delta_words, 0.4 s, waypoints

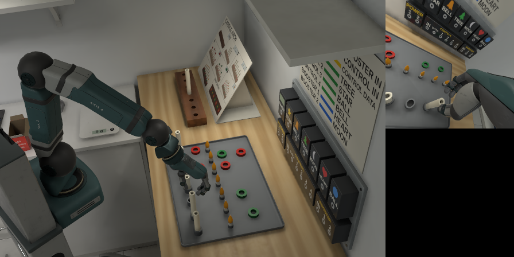R -74 982 901, -13 99 4, 95 14 -27, 27, tips 15 26 124, 24 68 125, 6 68 125. Base. Camera 1131, -5 64 77, 100 7 0

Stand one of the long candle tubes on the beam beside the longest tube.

R left 1 down 61 near 1 tipaway 0 close 5t500504500i500496500m500496500 B500500500
